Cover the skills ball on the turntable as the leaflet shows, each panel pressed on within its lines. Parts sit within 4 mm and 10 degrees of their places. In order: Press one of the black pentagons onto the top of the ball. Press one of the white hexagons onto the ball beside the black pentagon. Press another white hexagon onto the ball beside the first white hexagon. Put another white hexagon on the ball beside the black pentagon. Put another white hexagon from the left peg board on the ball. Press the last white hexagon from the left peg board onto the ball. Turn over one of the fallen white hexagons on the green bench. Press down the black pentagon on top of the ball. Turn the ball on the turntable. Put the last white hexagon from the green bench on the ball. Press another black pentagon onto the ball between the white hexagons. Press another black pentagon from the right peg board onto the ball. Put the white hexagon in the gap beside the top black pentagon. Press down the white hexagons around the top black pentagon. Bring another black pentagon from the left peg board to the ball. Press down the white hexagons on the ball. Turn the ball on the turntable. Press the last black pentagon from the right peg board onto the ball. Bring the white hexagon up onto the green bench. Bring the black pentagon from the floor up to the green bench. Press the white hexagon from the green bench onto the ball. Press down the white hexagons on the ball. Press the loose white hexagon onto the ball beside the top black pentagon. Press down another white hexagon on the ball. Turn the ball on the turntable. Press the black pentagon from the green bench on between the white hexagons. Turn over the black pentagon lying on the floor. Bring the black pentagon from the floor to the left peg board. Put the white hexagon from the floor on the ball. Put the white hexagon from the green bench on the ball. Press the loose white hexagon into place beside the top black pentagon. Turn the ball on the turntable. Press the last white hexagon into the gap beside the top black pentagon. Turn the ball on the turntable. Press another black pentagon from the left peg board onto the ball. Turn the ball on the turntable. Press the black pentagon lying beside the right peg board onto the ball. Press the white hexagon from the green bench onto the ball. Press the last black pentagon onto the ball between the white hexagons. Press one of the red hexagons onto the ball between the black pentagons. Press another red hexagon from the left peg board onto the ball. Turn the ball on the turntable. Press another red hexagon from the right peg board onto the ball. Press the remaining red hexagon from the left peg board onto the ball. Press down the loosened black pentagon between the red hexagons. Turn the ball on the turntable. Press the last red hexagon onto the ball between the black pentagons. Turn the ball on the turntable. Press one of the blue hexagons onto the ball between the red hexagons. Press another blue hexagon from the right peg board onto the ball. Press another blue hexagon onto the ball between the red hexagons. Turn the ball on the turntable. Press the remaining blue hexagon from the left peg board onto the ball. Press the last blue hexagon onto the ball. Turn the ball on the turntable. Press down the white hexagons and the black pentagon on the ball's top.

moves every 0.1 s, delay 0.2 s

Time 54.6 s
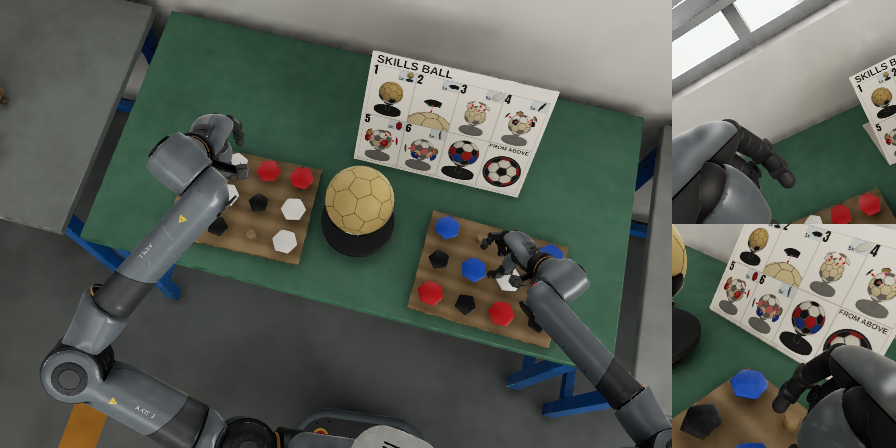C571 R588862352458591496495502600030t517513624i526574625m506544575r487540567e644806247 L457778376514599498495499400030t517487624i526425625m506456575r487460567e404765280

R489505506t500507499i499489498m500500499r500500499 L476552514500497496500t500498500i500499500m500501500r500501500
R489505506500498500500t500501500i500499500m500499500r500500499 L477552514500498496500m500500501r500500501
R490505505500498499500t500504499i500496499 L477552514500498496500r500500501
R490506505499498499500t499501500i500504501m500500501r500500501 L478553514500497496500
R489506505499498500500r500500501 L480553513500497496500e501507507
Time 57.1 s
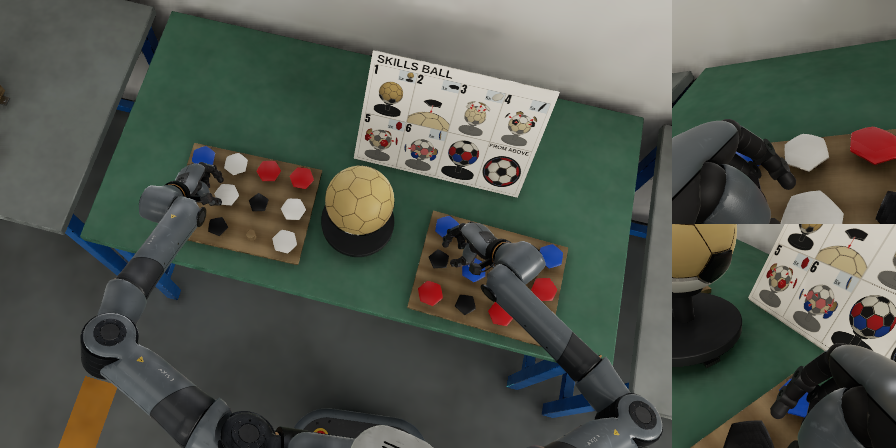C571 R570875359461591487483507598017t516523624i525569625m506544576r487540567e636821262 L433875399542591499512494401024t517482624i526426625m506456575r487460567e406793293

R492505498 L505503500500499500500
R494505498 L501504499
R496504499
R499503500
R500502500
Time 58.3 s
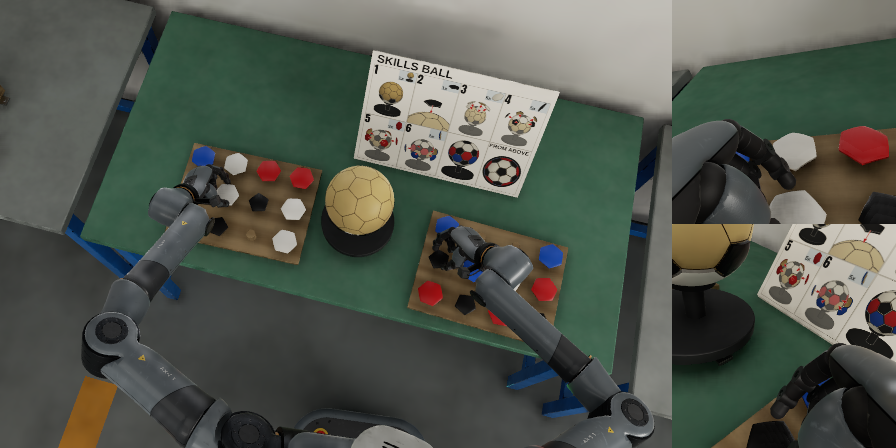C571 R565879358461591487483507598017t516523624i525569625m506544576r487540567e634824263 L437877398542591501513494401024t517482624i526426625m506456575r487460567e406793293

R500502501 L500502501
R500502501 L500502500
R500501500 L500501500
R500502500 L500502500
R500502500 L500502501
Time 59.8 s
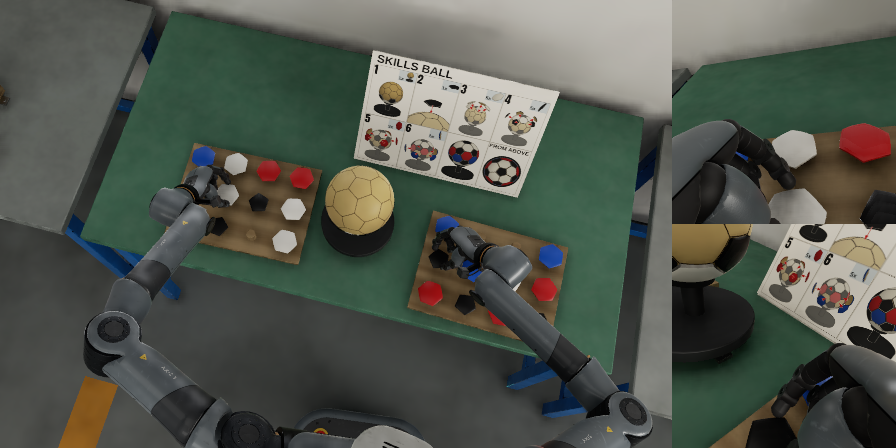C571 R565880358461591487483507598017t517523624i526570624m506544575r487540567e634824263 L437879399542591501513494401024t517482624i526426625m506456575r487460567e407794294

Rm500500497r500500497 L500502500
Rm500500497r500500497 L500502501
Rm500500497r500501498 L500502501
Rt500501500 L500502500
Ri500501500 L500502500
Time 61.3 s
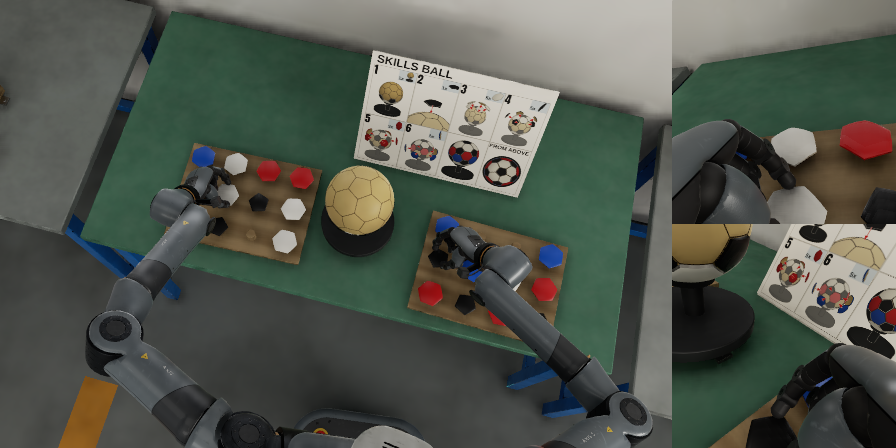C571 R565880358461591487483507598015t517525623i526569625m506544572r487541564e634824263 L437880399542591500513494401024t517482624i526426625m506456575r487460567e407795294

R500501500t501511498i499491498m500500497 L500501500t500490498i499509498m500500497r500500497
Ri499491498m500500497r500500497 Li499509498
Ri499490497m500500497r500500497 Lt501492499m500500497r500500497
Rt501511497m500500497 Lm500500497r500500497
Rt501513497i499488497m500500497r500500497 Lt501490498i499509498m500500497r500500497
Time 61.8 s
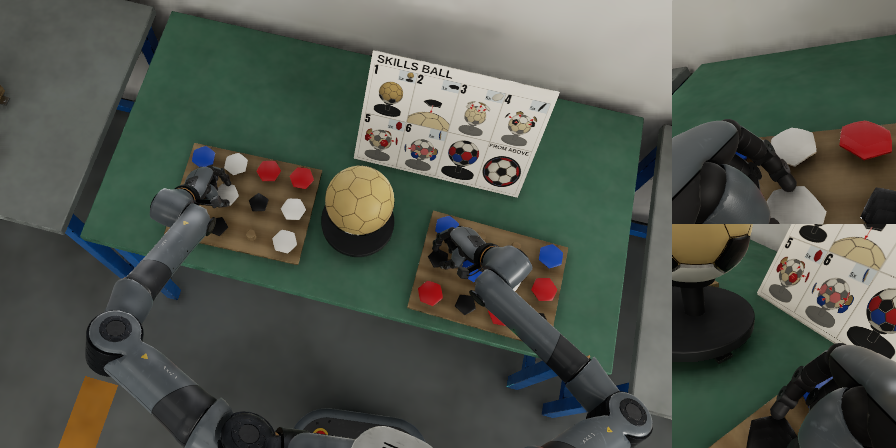C571 R565880358461591487483507598013t516527623i525568625m506544569r487541562e634824263 L437880399542591501513494401020t516479623i526428625m506456573r487460564e407795294

Rm500500497r500501497 Lt501489498i499511498m500500497r500500497
Rt502515496i499487496m500500497 Lt501487497i499513497m500500497r500500497
R500500500t503517495i499484494 Lt502484497i499516496m500500497
R500498501t503516496i499485495m500501498r500501499 Lt502483496i499517495m500500497r500499497
R500496501i499484495 Lm500500497
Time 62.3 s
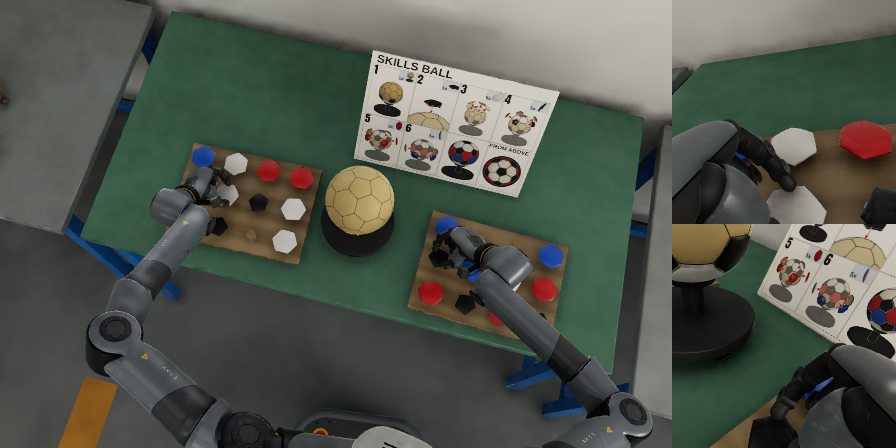C571 R565880358461591487483507598012t516527623i525567625m506544565r487542558e634824263 L437880399542591501513494401020t516478623i526428625m506456568r487460560e407795294

R500495500t503517495r500501499 Lt502484497i499516496m500500497
R500495500 Li499515496m500499498r500499499
R500494501 Lt502485497
R499491501 Lt502486497i499514497r500499499
R498488501 Lt501487497i499513497
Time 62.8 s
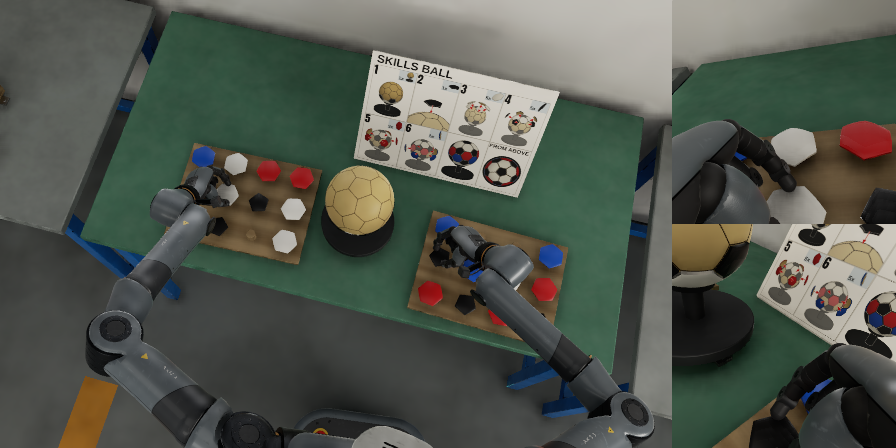C571 R565878358461591487483507598012t515528623i525568625m506545563r486543556e634824263 L437880399542591501513494401020t516478624i526429625m506455564r487458557e407795294

R498485502500499500500 Lt501488497i499512497r500499500
R497483503 Lt501489498i499511497
R495481504500498500500
R494478506500497500500
R492475508500497500500 Lt502487497i499513497
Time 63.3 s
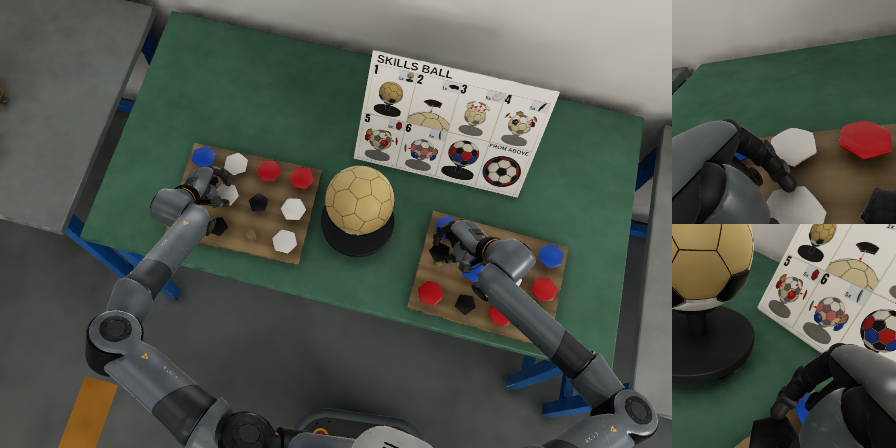C571 R564870359461591487482507598012t514528623i525568625m506545563r486543556e635821264 L437880399542591501513494401020t516479623i526429625m506455564r486457556e407795294

R490474509500497500500 Lt502486497
R489473510500497500500 Li499514497
R488473510500497500500
R487473511500497500500
R487474512500497500500 Lt501487498i499512497
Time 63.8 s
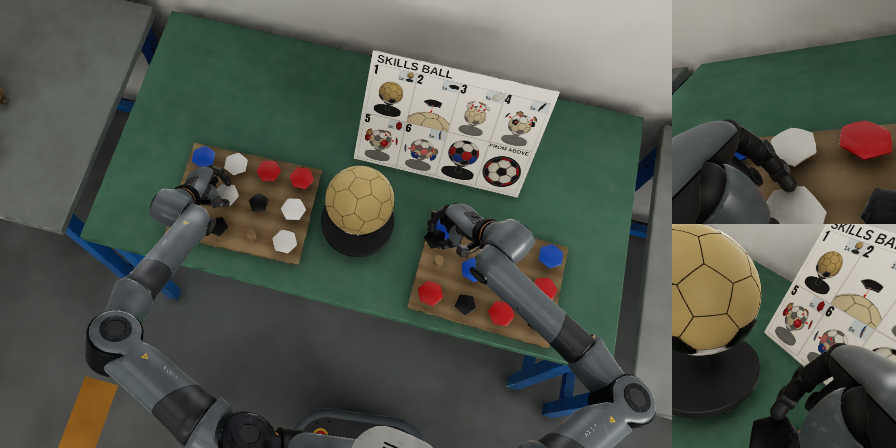C571 R559856364462591484476506597012t514528623i525568625m506545563r486543556e633817271 L437880399542591501514494401020t516479623i526429625m506455564r486457557e407795294

R486474512500497500500 Lt501489498i499511497
R485475512500497500500 Lt501490498i499510497
R485476512500497500500 Li499509498
R484476512500497500500
R483476513500497500500 Lt502487497i499512497
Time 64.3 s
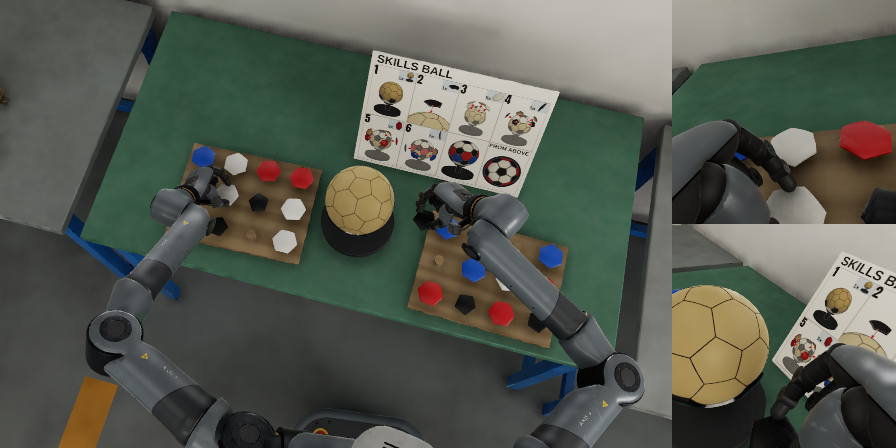C571 R551842370463591482470507595012t514528623i525568625m506545563r486543556e627813280 L437880399542591501514494401020t516479623i526429625m506455564r486457557e407795294

R483477513500497500500 Lt502486497i499513496
R483478513500497500500e485487517
R481478513500497500500e483485518 Li499514496
R480479513500497500500 Lt502483496i499516496
R479480513501497500500 Li499517496
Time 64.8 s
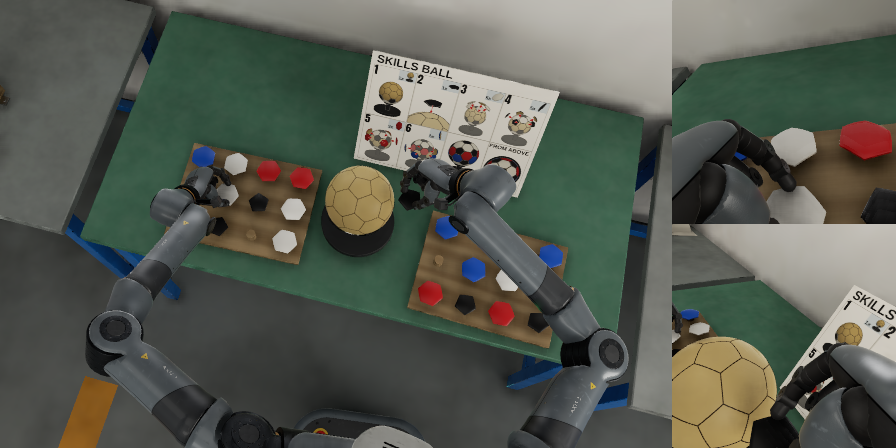C571 R542829377464591480465507593012t514528623i525568625m506545563r486543556e619807291 L437880399542591501514494401020t516478623i526428625m506455564r486457557e407795294

R479483512501496500500 Lt502482496
R477485511500496500500 Li499518495
R477489510500496500500
R478495507500495500500 Lt502484497i499516496
R481501504500496500500
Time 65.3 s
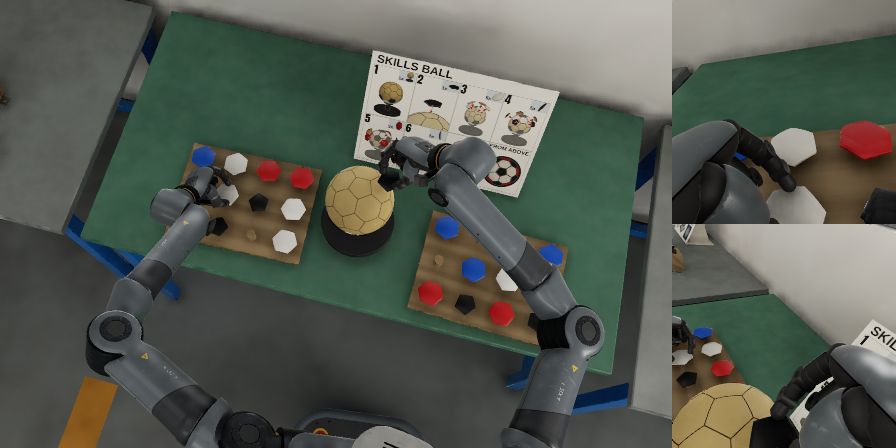C571 R530819384465591477458507590012t514528623i525568625m506545563r486543556e607801300 L437880399542591501514494401020t516478623i526429625m506455564r486457557e407795294

R486505501501497500500 Lt502486497i499514496
R490506499 Lt502487497i499513497
R494506498 Lt502488497i499512497
R497505498 Lt502489498i499511498
Li499511497
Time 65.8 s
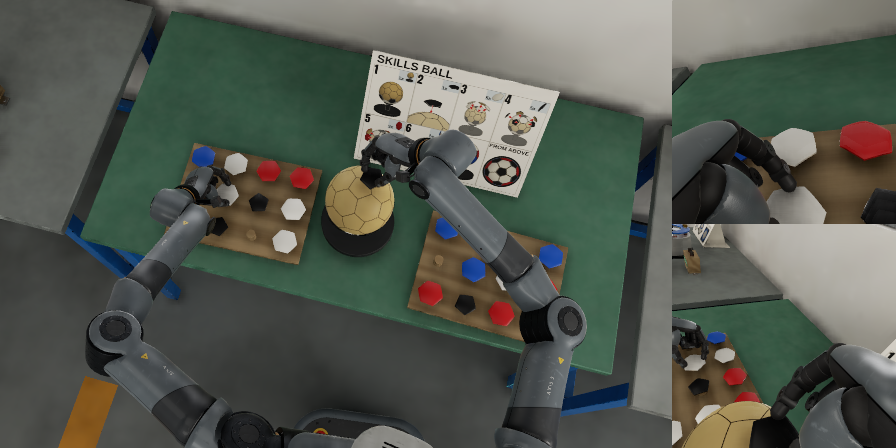C571 R522821385467591476453506588012t514528623i525568625m506545563r486543556e600800304 L437880399542591501513494401020t516479623i526429625m506455564r486457557e407795294

Lt502487498i499513497
hold
Li499512497
R498501500498500501500t504515496i499485495 Lt501488497
R495503499496502503500
R493505498495504503500 Lt501489498i499510498
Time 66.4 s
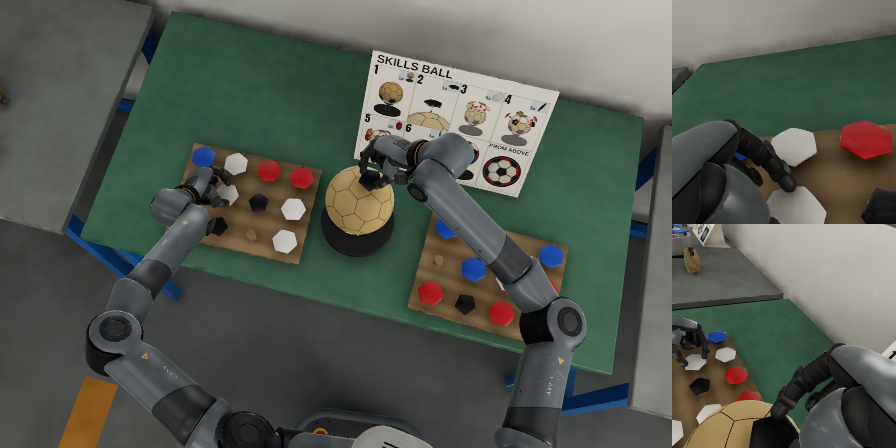C571 R522822384467591475453506588012t514528623i525568625m506545563r486543556e600801303 L437880399542591501513494401020t516479624i526429625m506455564r486457557e407795294

R493506497494505503500t504514496i499486495 Li499511497
R494506497495504504500 Lt502487498i499513497
R495506497496503503500i499486496
R496506498497503502500t504516495i499485495
R497505499i499484495 Li499512497
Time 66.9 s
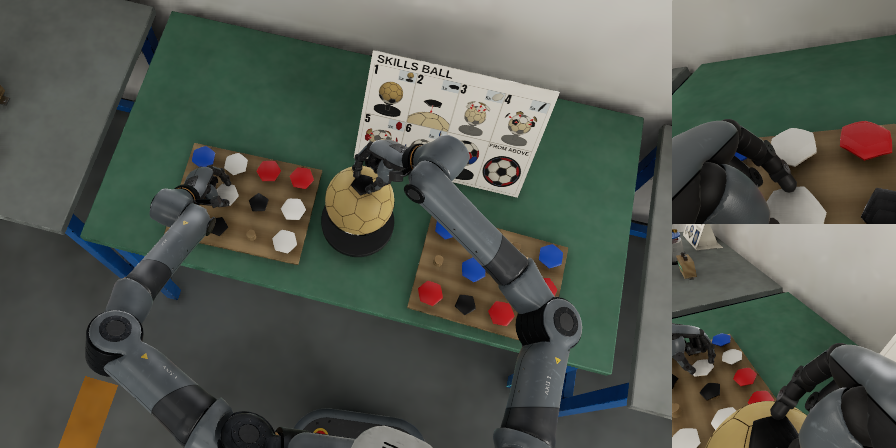C571 R518824383459586470458512590012t515527623i525568624m506545563r486543556e599803303 L437880399542591501513494401020t516479623i526429625m506455564r486457557e407795294

R499505500 Lt501488498i499511497
R500504500 Lt501489498
R500503500 Li499510498
R500503500
R500504500499500500500 Li499511498
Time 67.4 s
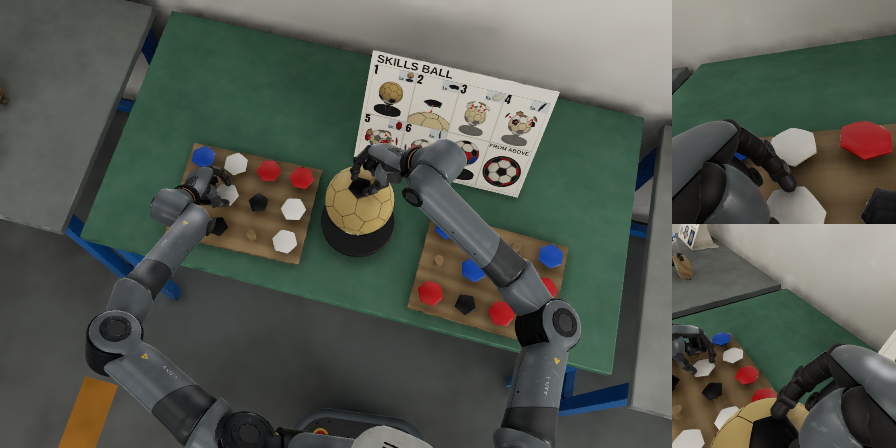C571 R517827382457585469460513591012t515528623i525568625m506545563r486543556e599804303 L437880399542591501513494401020t516479624i526429625m506455564r486457557e407795294

hold
hold
R500503500t503515496i499485495m500500501r500500501 L500499501t501491499i499509498
R500502500t502507499i499491498m500499504r500499504 L500497500t501493499i499508498
R500501500t502498500i500499500m500498508r500499505 L500493501t501495499i499506498
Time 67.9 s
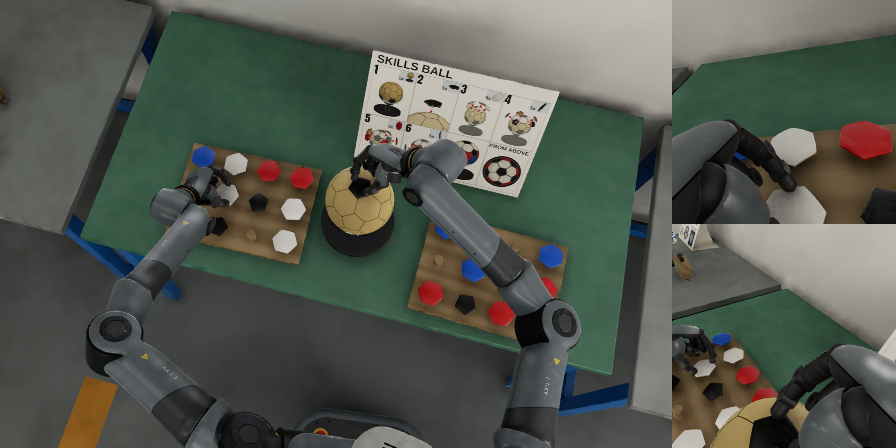C571 R517827382457585469460513591012t515528623i525568625m506545563r486543556e599804303 L437880399542591501513494401020t516478624i526429625m506455564r486457557e407795294

R500500500t501494500i500503500m500500506r500497507 L501489500t501497499i500503499m500501501r500501501
R500498500t502494500m500500506r500498507 L504483499501502501500m500501503r500501503
R500495499t501494501i500504501m500500505r500499505 L508477498501505503500i500504499
R501491499t500498501m500500504 L514471496501509504500t501493499i499506499
R503487499i500501500 L521466495502514506500i499507499m500500499r500500499
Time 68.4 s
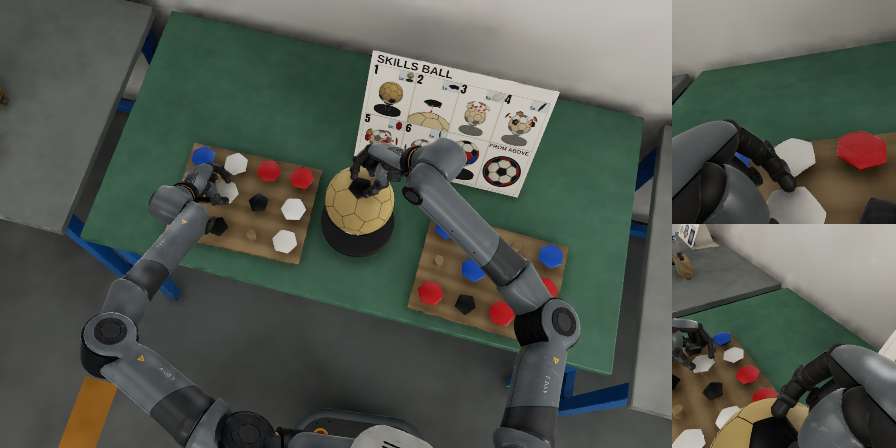C571 R517826382457585468460514591018t517523623i526570625m506544572r487540565e599804303 L438874399541591500511495401020t516479623i526429625m506456565r487458558e406793293

R510483496501502500500t500501500 L527464493503517507500t501491499i499508499m500499498
R519481492501505499500t500499500i500501500e520492493 L533463491503518508500t502490498i499510498r500499498
R532486487501508499500t500497500i500503500e532495486 L536464489502518508500t502492499i500508498m500499498r500499498
R542493483501509499500 L538466489502517507500t502493499i500507498
R550503481501510498500 L539469489502516507500
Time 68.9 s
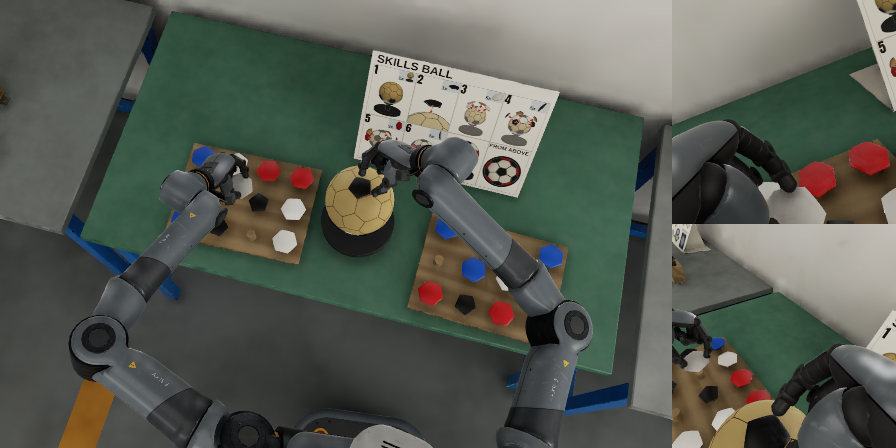C571 R523818380457585471465513593020t517521624i526572625m506544575r487540566e603801302 L451855395528596495483500401020t516478623i526429625m506455565r486457558e404786290

R553509479501509498500 L540469489502516507500t501495499i500505499
R553515478501508499500 L541471489502516506500m500501501r500501501e507489507
R553518478500508499500 L541473488502516506500t501494499
R552520479500508498500 L542474488502516507500i499506499
R551523480500507498500e529498457 L542475487502516507500t501493499
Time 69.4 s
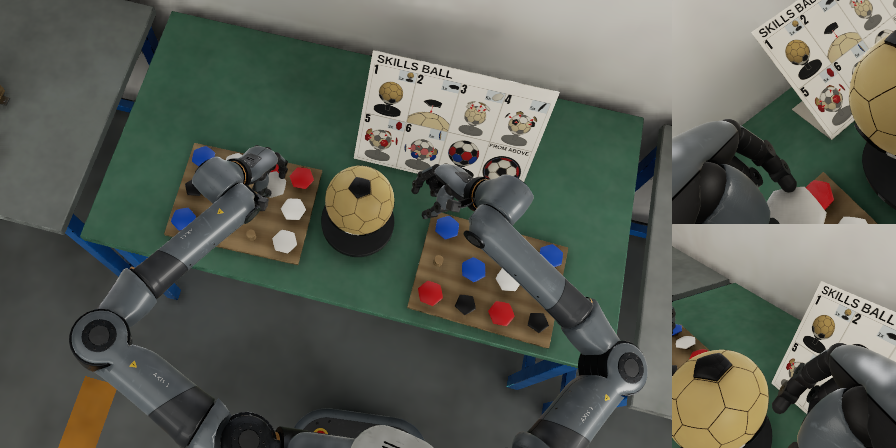C571 R550822369454587482483511598024t517519624i526574625m506544575r487540566e626804285 L472839388513599493454500411020t516479623i526429625m506455564r486457557e407780293

R550525480501507499500 L543476487503516506500
R549526480501507499500 L544477487503516507500
R548528480500507499500 L545479486503517507500t501494499e520491518
R547530480500507499500 L545481486502518507500
R546532480501508498500 L544484486503519508500
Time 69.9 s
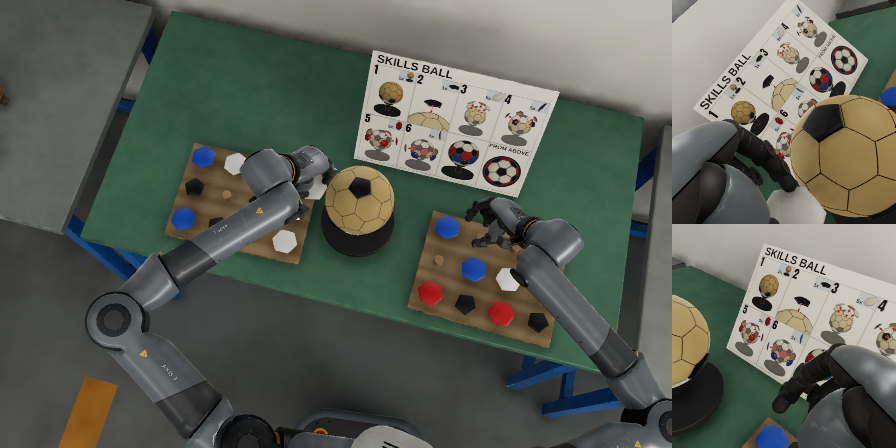C571 R578835358455589490497510600024t517519624i526574625m506544575r487540566e641804260 L495825381498600497429497430020t516479623i526429625m506456564r487458557e414777300

R545534481501508498500 L542487486503520509500
R542537482501509498500 L538492487503520509500
R539539483501509498500 L533498489503519508500i500505499
R531540485501509498500 L525503491503518507500
R522538488501509498500 L517506493503516507500
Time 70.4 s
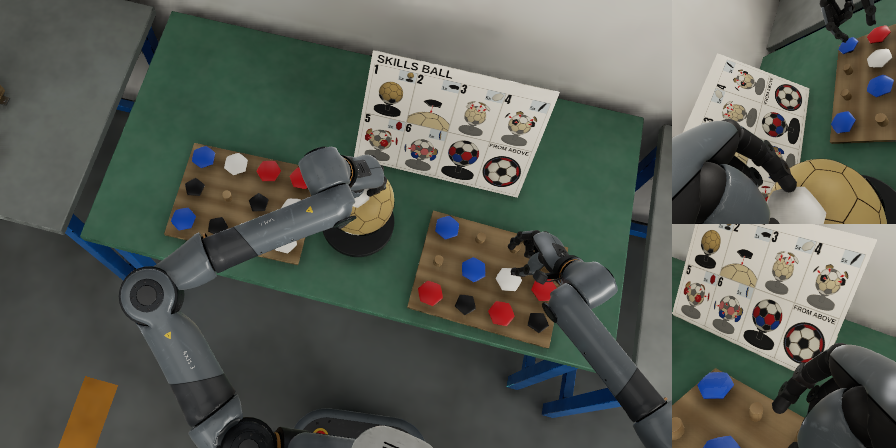C571 R603854348456590499514508599024t517519624i526574625m506544575r487540566e646797239 L518819373482598507409486460020t516479623i526429625m506456564r487458557e428774311

R511532492501508499500e500508494 L510509495502513506500
R503526495501506499500e499514496 L506512496502510504500e506500503
R498519499500504499500 L502513498501506502500
R496513500 L499510499500503501500
R497507500 L498507499
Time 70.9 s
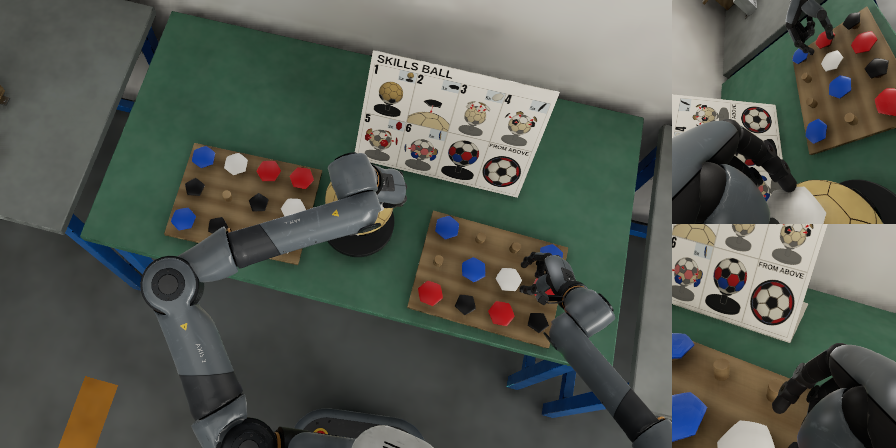C571 R611872343459591506527506596024t517519624i526574625m506544575r487540566e647800233 L525823370475595517404477483020t516479623i526429625m506456564r487458557e436774315

hold
R500500500
hold
R499500500 L500500500
R495504502 L499504498501498500500
R490509503 L498508495502497500500
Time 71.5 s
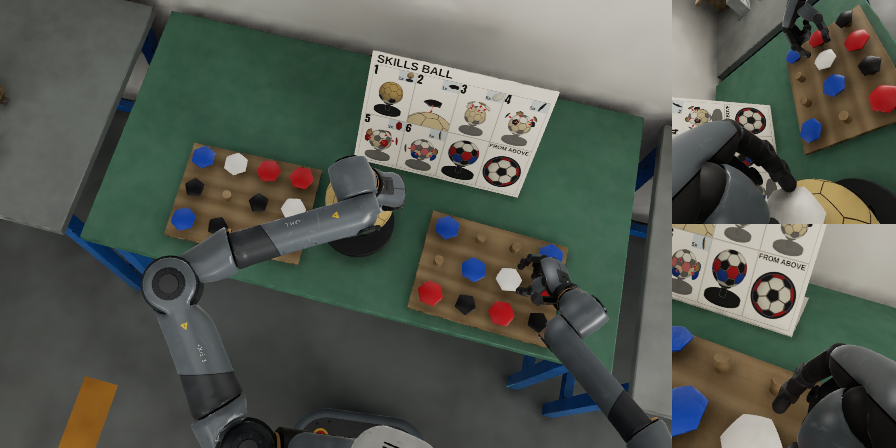C571 R610875343459591506528506596024t517519624i526574625m506544575r487540566e646804233 L524825370474595517404477484020t516479623i526429625m506456564r487458557e436775315

R489510504 L497509494501497500500
R491510503 L497508495501498500500
R496509502 L498506498
R499506500 L499505501500499500500
R500504500 L500503502
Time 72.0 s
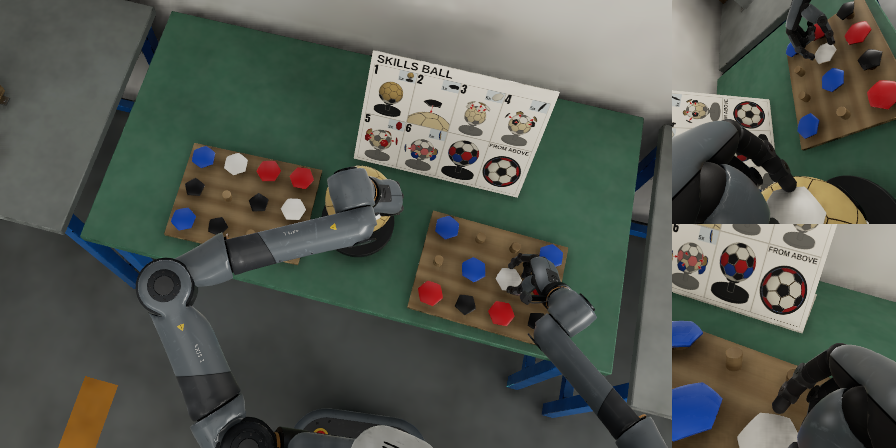C571 R605879345459591506528506596024t517519624i526574625m506544575r487540566e645810235 L523829368473595518405477480020t516479623i526429625m506456564r487458557e433776314

R500504500t500503500i500497500 L499502502
R500503500t501506499i500496499 L499502502
Rt500512498i499491498m500500497r500500498 L499503502
Rt501517497i499486497r500500497 Lt501493499i500507499
R500503500500500500500t501517496i499484496m500500497 Lt501491498i499509498
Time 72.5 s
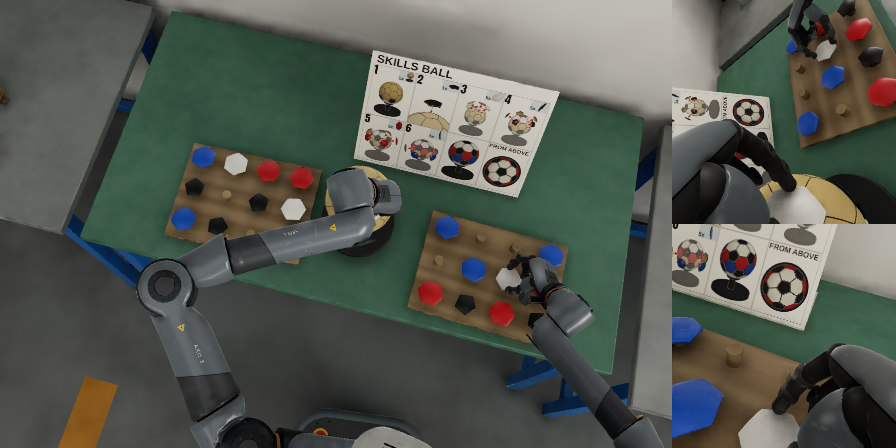C571 R605881345459591507528506596022t517520624i526572625m506544575r487540566e645812235 L523831369473595518405477479020t516479623i526428625m506456564r487458557e433777314

Rt502518496i499483496m500500497r500500497 Lt501489498i499511497r500499499
Rt502518496m500500497r500500497 Lt501488498i499512497m500499499
Rm500500497 Lt501486498i499513497
Rm500500497r500500497 Lt502485497i499515496
Rt502517496i499484496m500500497 Li499514496
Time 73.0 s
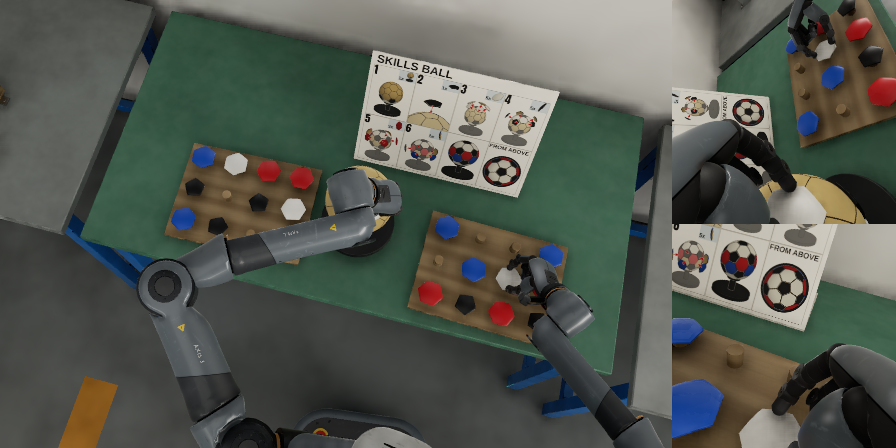C571 R605881345459591507528505596020t517522624i526572625m506544569r487540561e645812235 L523831369473595518405477479020t516479623i526429625m506455564r486457557e433777314

Rm500500497r500501497 Lt501487497i499513497
Rt502516496i499485496m500500497 L500501501t501488497i499512497
Rm500500497r500501498
Rm500501498r500501499
Rr500501499 Lt501488498
hold
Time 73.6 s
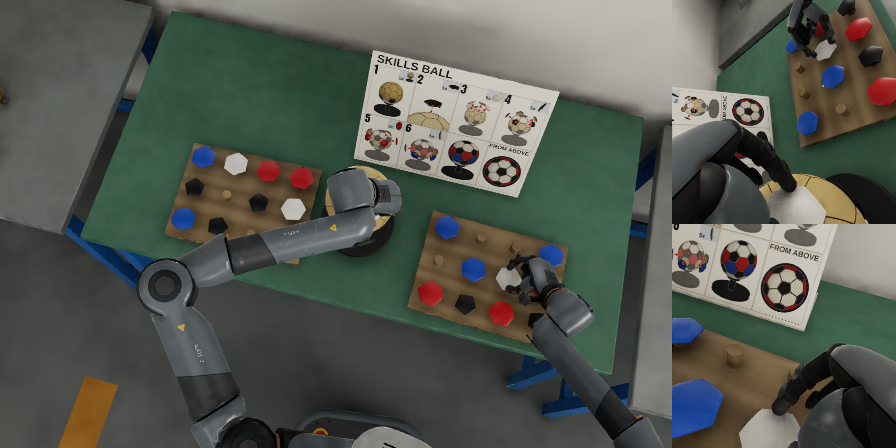C571 R605881345459591507528505596020t517522623i526572625m506544564r487541557e645812235 L523831369473595518405477479020t516479623i526429625m506455563r486457557e433777315

R500501500 Lt501490499i499509498m500501502r500501501
R500499500 Lt501496499i500504499m500502506r500502506
R500496500t502514497i499486497r500501499 L499501501t500503500i500497500m500500508r500501507
R500492501t501509498i499491498 Lt500504500i500496500m500500509r500500507
R498486502500499501500t501506499i499494499 L500499500t500505500i500495500r500501505
R496481504501498502500r500500501 L501497498i500495500
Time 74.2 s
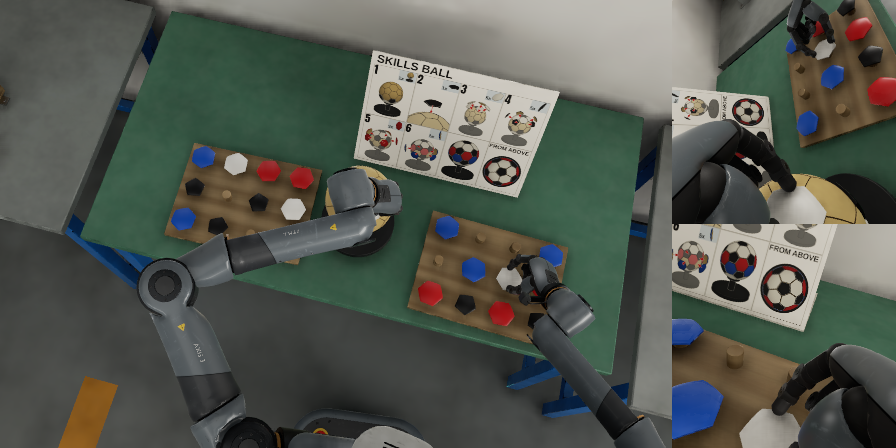C571 R605880345459591507528506596020t516522623i526572625m506545563r486543556e645812235 L523831369473595518405477479020t517479623i526428625m506456570r487459562e433777314

R494476507501496503500 L502493495r500501502
R490472509501494505500m500500501 L503489492t501500500i500500501
R486469513502493507500 L504482489t500499500i500501500
R482468517502492508500 L504476485499499499500
R480469519502492509500 L499467484497496497500
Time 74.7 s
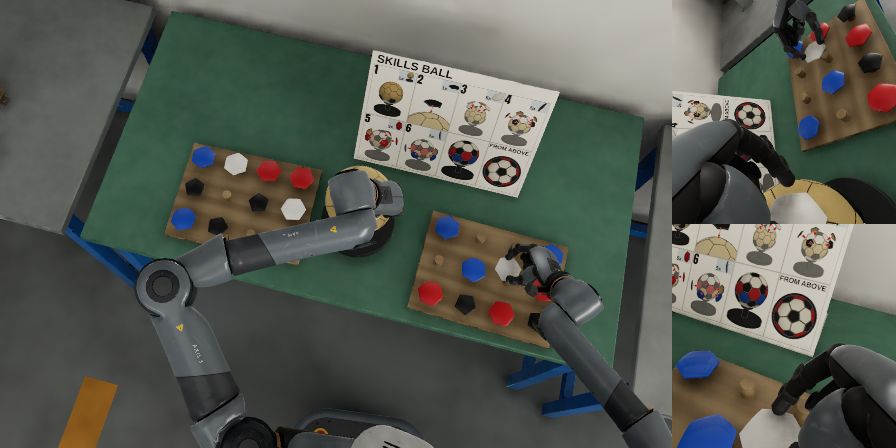C571 R601867349453588505521506598020t516522623i526572625m506545564r486543557e646805237 L524827366473595518405477479027t517483623i526423625m506456575r487460567e433775314

R477471520502492508500 L492460486494493495500t500499500i500502500
R475473521502492507500 L475469501490490492500t501497500i500504500e483491487
R474474522502493508500 L458485520488488490500t500499500i500501500e477500485
R473477522502493508500 L450504533488488490500e479509488
R472478523502493507500 L451519538490489491500
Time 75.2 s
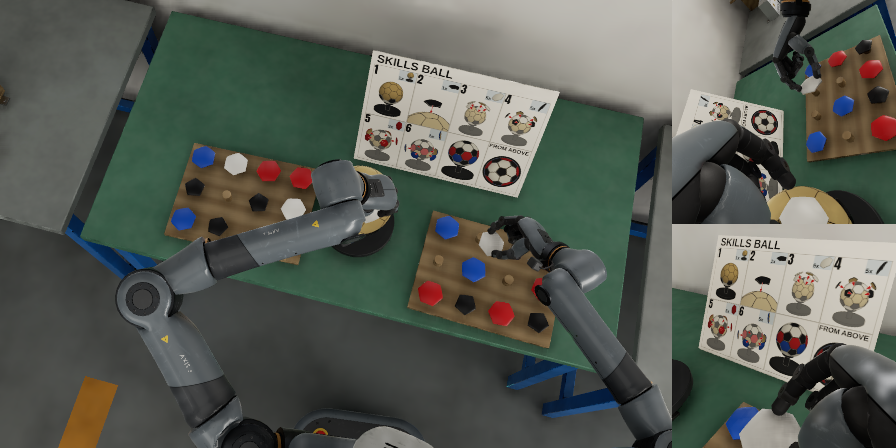C571 R589851359439579500505503600020t516522623i526572625m506545564r486543557e644807247 L517810362481598505406483470023t517481623i526427625m506456575r487460567e428770309

R471480523502493507500 L455529538491491493500
R471481522502493507500 L458533536492492494500
R470482521502493507500 L461537534493492495500
R468483521502493508500 L462540533494492495500
R467485521502493508500 L465544531494492494500e508520509
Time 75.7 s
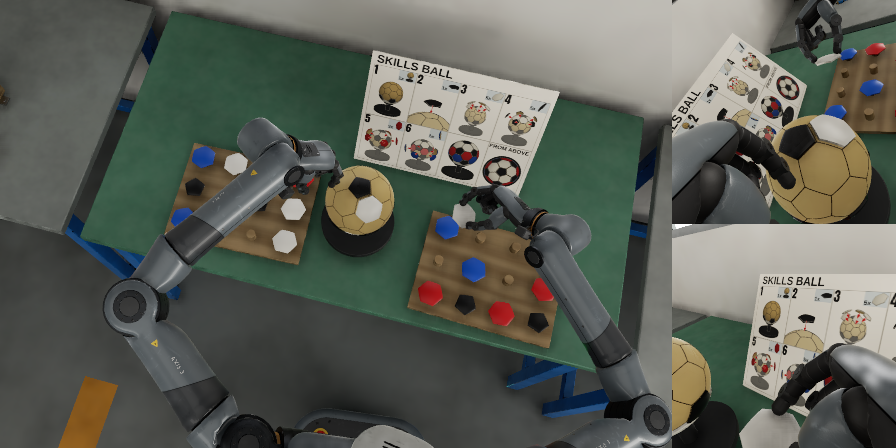C571 R573839372429570494491500600020t516522623i526572625m506545564r486543557e638814263 L493823381498599484411491455024t517481623i526426625m506456575r487460567e420778307

R466486520502493508500 L468548528494492494500
R464488518503492508500 L473552523493492494500
R463490516503492509500 L477555517493492494500
R465494513503492509500 L484553510494492495500
R468498508502492508500e476505519 L492549502495493495500
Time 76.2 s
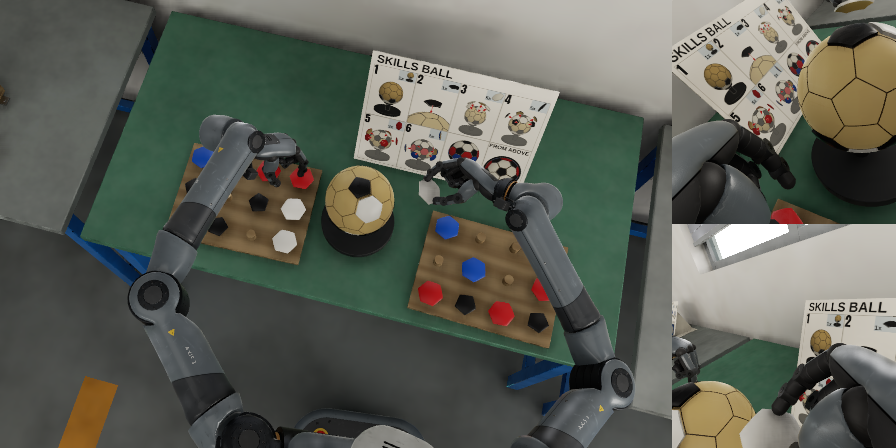C571 R553831382421559485476493597020t516522623i526572625m506545564r486543557e626819279 L477849396513595471418494443024t517481623i526426625m506456575r487460567e426791312

R473500504502494507500e482504513 L499540496496495496500
R478502500502496505500 L503532492498497498500
R485503498501498503500 L505522492
R490502498 L504514494500499500500
R495501499 L503507496e498498499
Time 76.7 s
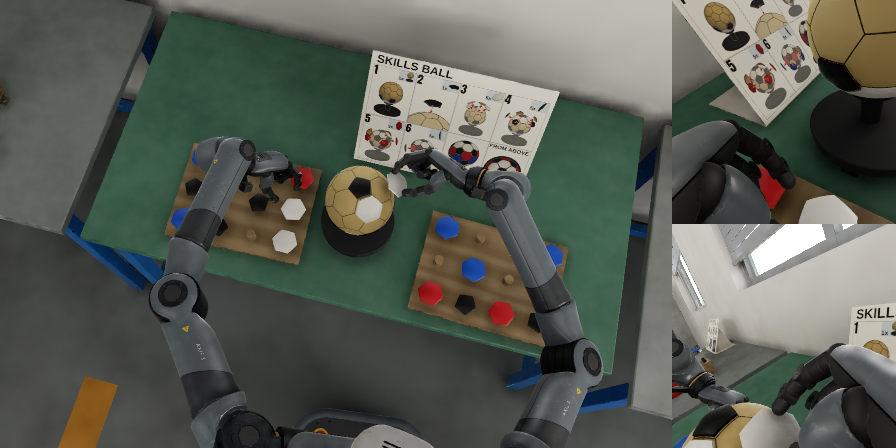C571 R538830385416550477466486593020t516522623i526572625m506545564r486543557e614822289 L475872395522591466423495436024t517481623i526426625m506456575r487460567e432804314

Le499497500
hold
R500500499
R500500499
hold
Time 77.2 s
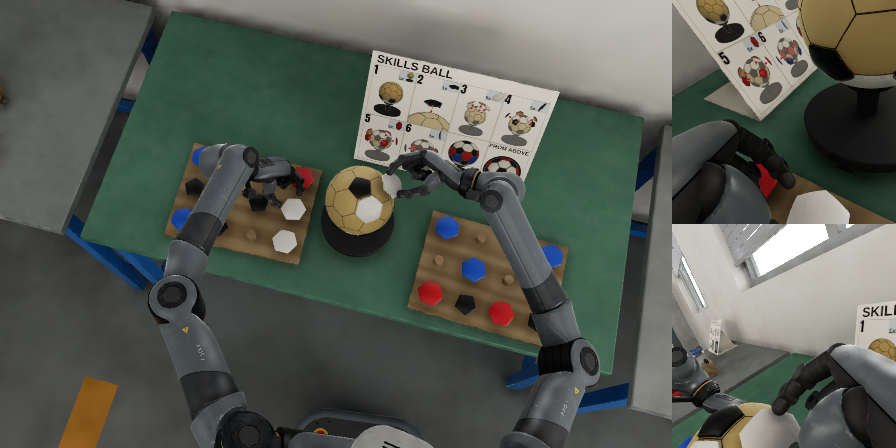C571 R536831385416549477466486593020t516522623i526572625m506545564r486543557e613823289 L476875394523591466424495436024t517481623i526426625m506456575r487460567e431805313

R496499498499500499500 L502501497
R491499496499500498500 L504503494
R488498495499501497500 L504505493
R489499495499501497500 L504505493500499500500
R493501497 L504505494
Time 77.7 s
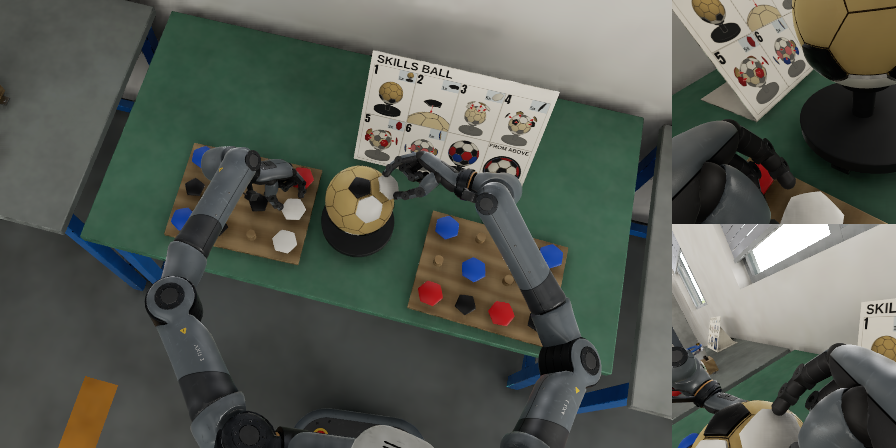C571 R533831383417551477466488593020t516522623i526572625m506545564r486543557e613823289 L477876393522591466424495436024t517481623i526426625m506456575r487460567e429805312

R496503499 L504505495
R497504500 L503505497
R498503500 L501505499
R499502500 L500505499
R499502500 L500504499
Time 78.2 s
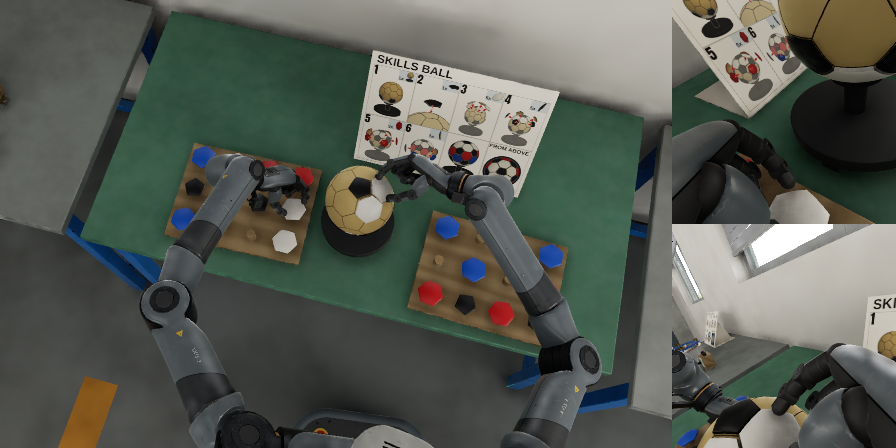C571 R530832382418552477467489594020t516522623i526572625m506545564r486543557e613822289 L479878390523591466424495435024t517481623i526426625m506456575r487460567e427806311

Rt502507499i500493499 L500503500
Rt501509498i499492498m500500499
R498502500t502511498i499490498
Rt502512498i499488497 Lt500499500i500501500
Rt502514497i499486497r500500499 Lt500496500i500504500
Rt502516497i499485496
Lt500499500i500501500
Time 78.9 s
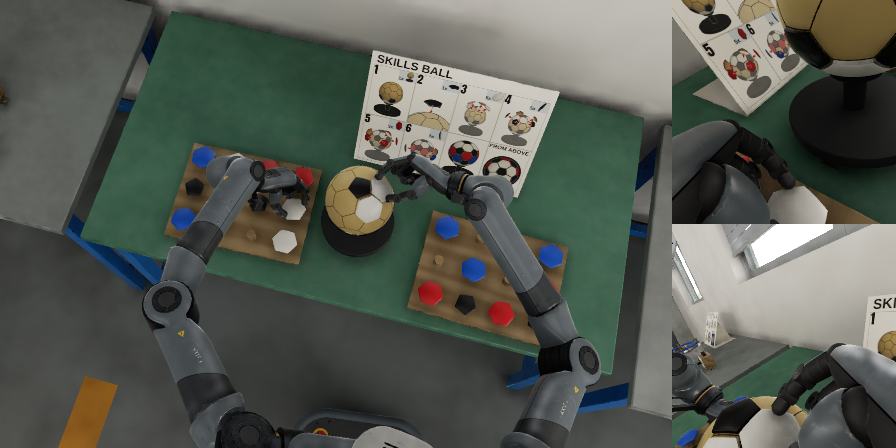C571 R530832382418552477467489594020t516522623i526572625m506545564r486543557e613823289 L479880390523591466424495435024t517482623i526426625m506456575r487460567e428807311

Rt502515497 Lt500491499i499508499m500500499r500500498
Rt502514497i499486497 Lt501485497i499514496m500500497r500500497
Rt502513497i499487497 Lt501481496i498518495
Rt502512497i499488497 Lm500500497r500500497
Rt502511498i499489498 Lm500500497r500500497
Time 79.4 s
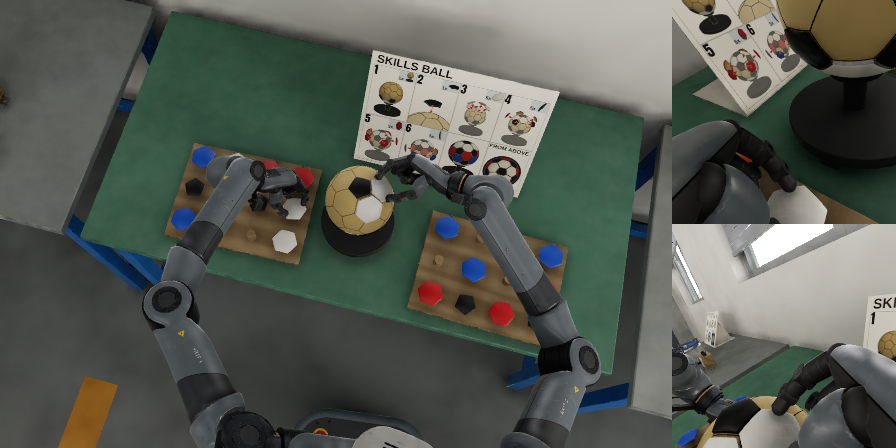C571 R530832382418552477467489594020t516522623i526572625m506545563r486543556e613822289 L479880390523591466424495435020t517479623i526429625m506456573r487460565e428807311

Lt502483496i499516495m500500497
Rt502512498i499488497 Lt502484497i499515496m500500497r500500497
R499500501i499489497 Lt502485497m500500497
Lm500500497r500500497
Lm500500497r500499497
Lm500500497
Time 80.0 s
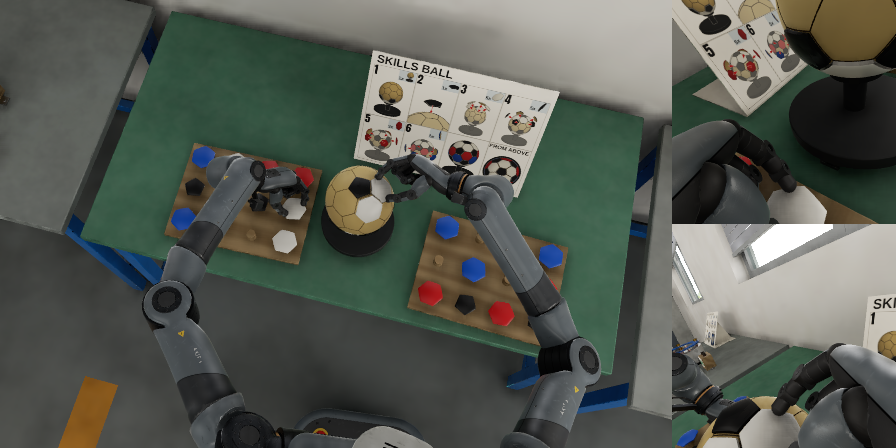C571 R530832383418552477467489594020t516522623i526572625m506545563r486543556e613822289 L479880390523591466424495435020t516479623i526429625m506456568r487460560e428807311

hold
R499501500t502510498i499491498m500500501r500500501 L499500500t502486497i499514497m500499498r500499499
R499502499t502506499i500495499m500499505r500499505 L499498500i499513497
Rt501497500i500502500m500499510r500499507 L499494500t502489498i499510498r500499499
R500501499t501495500i500504500r500497508 L500489500t502494499i500506499
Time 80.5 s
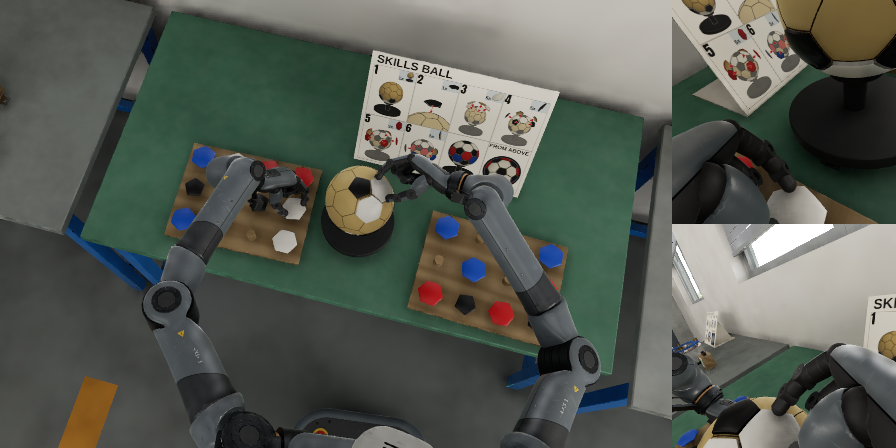C571 R530832383418552477467489594020t516522624i526572625m506545564r486543556e613822289 L479880390523591466424495435020t516479623i526429625m506455564r487458557e427807311

R501499499t501494500m500500506r500498506 L500482500t502496499i500504499m500501502r500500501
R502498500i500504500m500500503r500499504 L501474499500501500500t501497499i500503499m500501503r500501502
R503496500t500499500 L503464498501504500500m500501503r500501503
R504494500i500501500 L505455497503508500500t501495500i500505499
R507492500500500499500i500499500 L507448495505513500500t501492499i499507498e496477500
